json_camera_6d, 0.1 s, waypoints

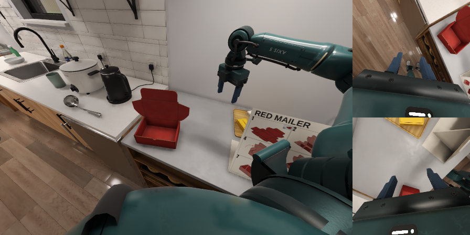R 223 -100 517, 9 71 70, 40 62 -68, 79. L -349 49 194, -13 45 88, 91 -29 28, 46. Base. Head -24 44. Camera 1434, 0 -72 -69
{"right": {"position": [0.223, -0.100, 0.517], "rotation": [0.914, -0.335, 0.229, 0.396, 0.616, -0.681], "gripper": 0.079}, "left": {"position": [-0.349, 0.049, 0.194], "rotation": [-0.383, -0.845, 0.374, 0.915, -0.290, 0.281], "gripper": 0.046}, "base": [0.000, 0.000, 0.000], "head": [-0.418, 0.767]}

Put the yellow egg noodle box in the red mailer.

{"right": {"position": [0.303, -0.085, 0.574], "rotation": [0.943, 0.127, -0.308, -0.314, 0.649, -0.693], "gripper": 0.082}, "left": {"position": [-0.349, 0.049, 0.194], "rotation": [-0.385, -0.847, 0.367, 0.913, -0.292, 0.284], "gripper": 0.046}, "base": [0.000, 0.000, 0.000], "head": [-0.409, 0.768]}
